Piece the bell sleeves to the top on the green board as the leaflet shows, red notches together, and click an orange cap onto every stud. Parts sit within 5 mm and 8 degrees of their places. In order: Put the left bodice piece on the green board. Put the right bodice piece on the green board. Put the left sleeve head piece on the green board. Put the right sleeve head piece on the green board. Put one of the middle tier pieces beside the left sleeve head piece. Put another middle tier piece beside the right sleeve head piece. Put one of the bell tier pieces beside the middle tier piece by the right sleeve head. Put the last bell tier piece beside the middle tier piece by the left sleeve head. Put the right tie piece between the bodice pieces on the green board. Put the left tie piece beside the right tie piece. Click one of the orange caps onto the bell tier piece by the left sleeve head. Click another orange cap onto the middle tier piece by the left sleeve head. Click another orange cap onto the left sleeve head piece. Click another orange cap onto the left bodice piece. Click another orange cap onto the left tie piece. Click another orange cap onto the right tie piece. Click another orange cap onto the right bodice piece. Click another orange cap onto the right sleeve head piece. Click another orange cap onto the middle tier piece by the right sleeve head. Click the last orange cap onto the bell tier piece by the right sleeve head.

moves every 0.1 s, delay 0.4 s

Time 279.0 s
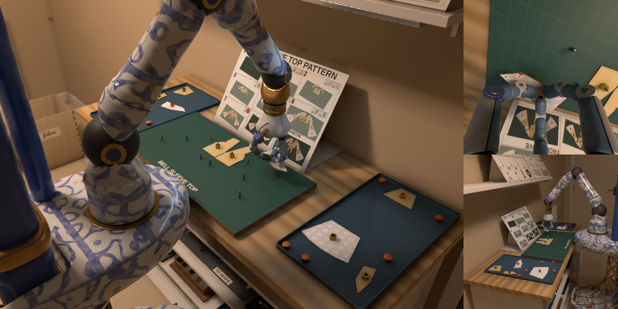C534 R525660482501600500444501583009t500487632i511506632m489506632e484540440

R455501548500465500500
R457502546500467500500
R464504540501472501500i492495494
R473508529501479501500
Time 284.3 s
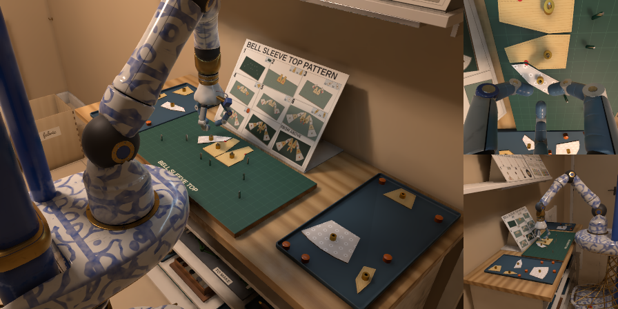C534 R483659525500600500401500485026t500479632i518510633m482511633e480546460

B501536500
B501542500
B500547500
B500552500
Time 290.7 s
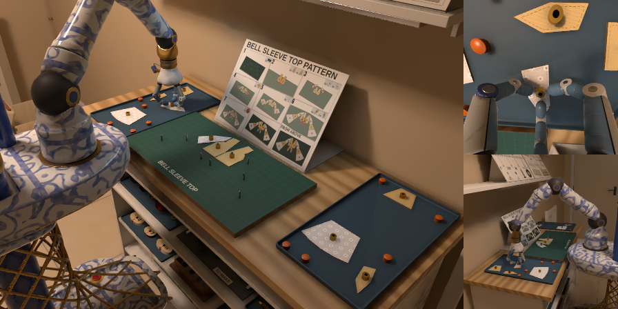C534 R445674591500600500596500529026t500479632i518510633m482511633e417555538

Rt500505500i495497500m504497500
hold
Rt500505500i495497500m504497500
Rt500504500i495497499m505497499
Rt500503500i495497500m505497500
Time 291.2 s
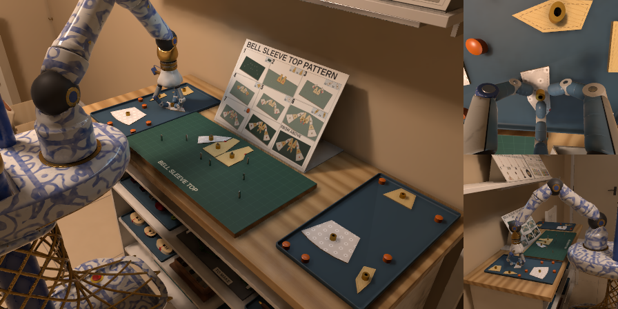C534 R445675591500600500596500529026t500479632i518510633m482511633e417556539

Rt500504500i495497500
Rt500500499i498499499m501499499
Rt500503497i495498495m505497495
Rt500505496i492496493m508495493
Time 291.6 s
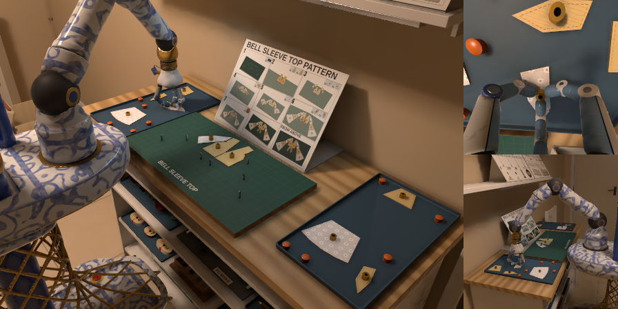C534 R445675591500600500596500529013t500485633i512507633m487507633e417556539

Rt500506496i492496493m509495493
R500497500m508496495
R500493500t500505497i493496495
R500485499
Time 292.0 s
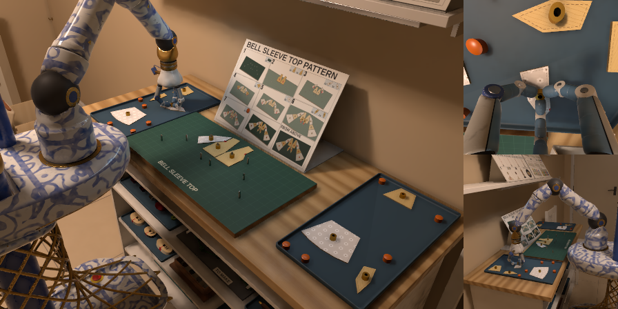C534 R445675591500600500596500529011t500486632i511506633m488507633e417556539

R500476499
R503471495499497500500
R508471487499493500500
R517478475500487500500
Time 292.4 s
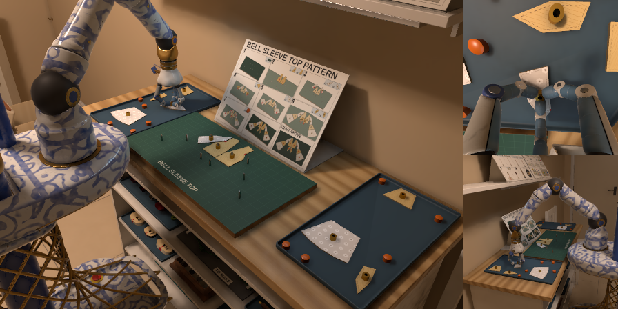C534 R445674591500600500596500529009t500487631i510505632m488506632e417555538

R526488462500479500500
R533496452499473500500
R537499446499470501500
R537500445499470501500
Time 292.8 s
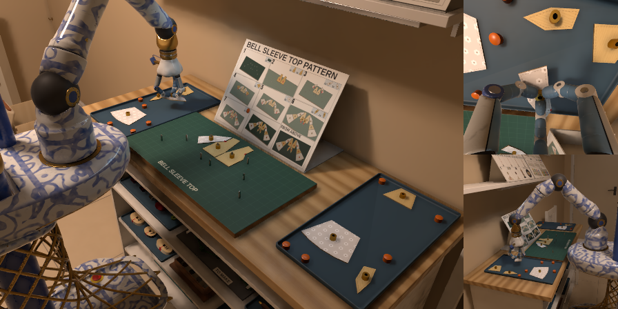C534 R446663589500600500594500533009t500487631i510505632m488506632e416549533

R538500443499469500500
R537500444499469500500
R538500444499469500500
R538500445499470500500
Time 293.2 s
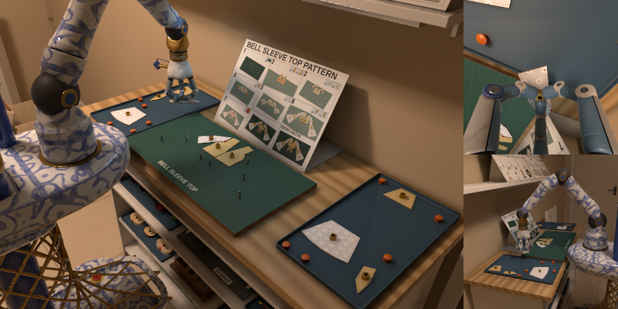C534 R461660568500600500573500568009t500487631i510505632m489506632e426542517

R538500445499469500500
R537500444499469500500
R537500444499469500500
R538500444499469500500
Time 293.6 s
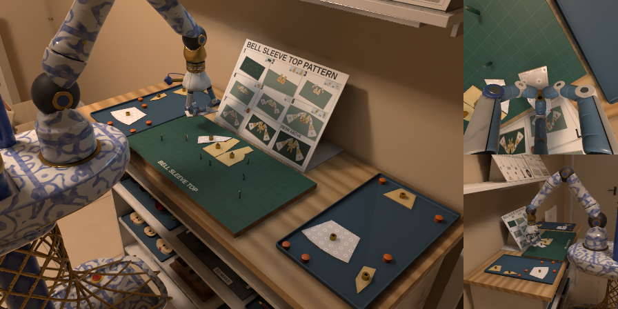C534 R474660547500600500542500591009t500487631i510505632m489506632e432540507

R538500444499469500500
R536500446499470500500i492497495
R535501448500471500500
R530504455500474500500
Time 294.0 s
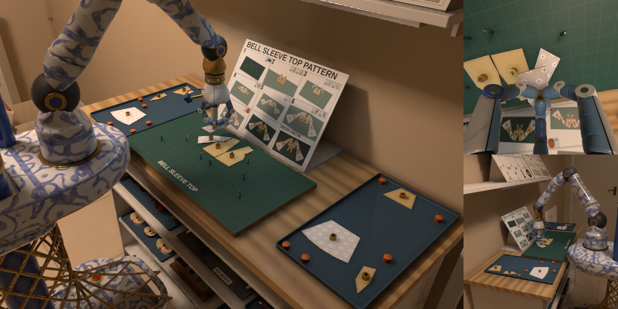C534 R490660524500600500499500600009t500487631i510505632m489506632e439541493

R522508466500481499500
R513509481499489499500
R506507491499495499500
R502504498
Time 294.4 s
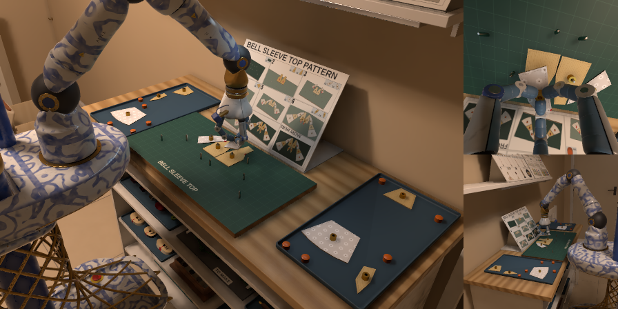C534 R505660502499600500457500590009t500487631i510505632m488506632e447545480

hold
Rm508495494
hold
hold
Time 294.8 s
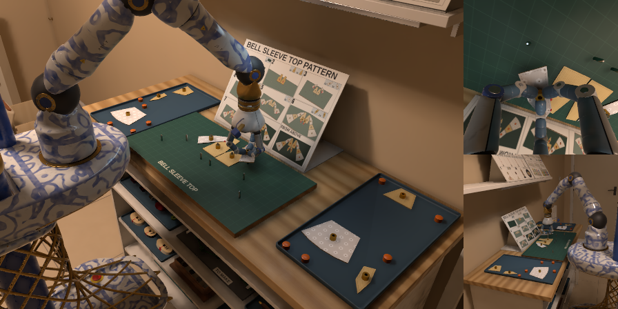C534 R512663492500600500440500580009t500487631i510505632m488506632e451549474

hold
R500501501500502500500
R500503502500505500500
R500504502
R500504501500502500500
R500504500
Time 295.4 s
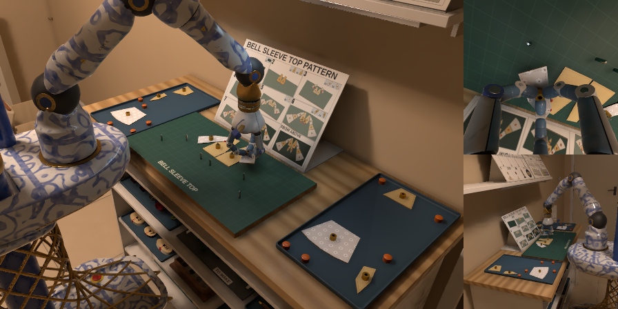C534 R512664492500600500440500580009t500487631i510505632m488506632e451549474

R500505500
R500506500
R500507500
R499509500
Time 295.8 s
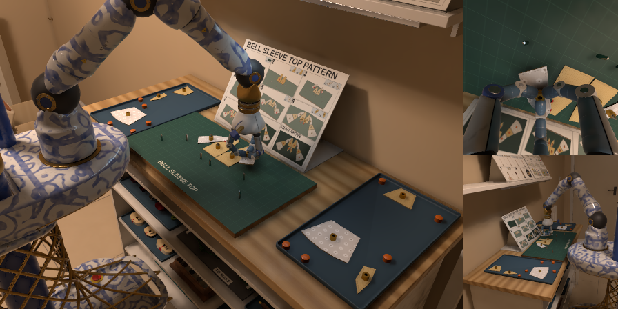C534 R512665492500600500444500583009t500487631i510505632m488506632e452550475

R499510500
R500509500
R500507500
hold
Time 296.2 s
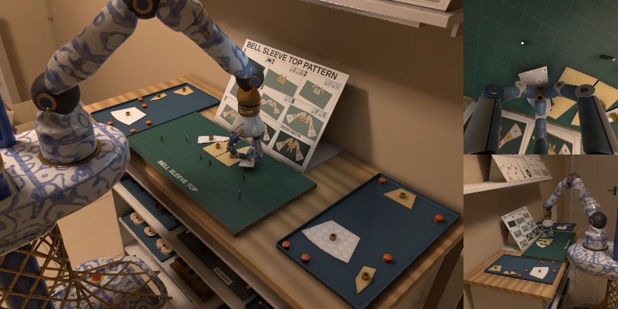C534 R512668492500600500444500583009t500487631i510505632m488506632e454551475

R500501500
Ri492498495
hold
Rt500504498i494499497m506496496
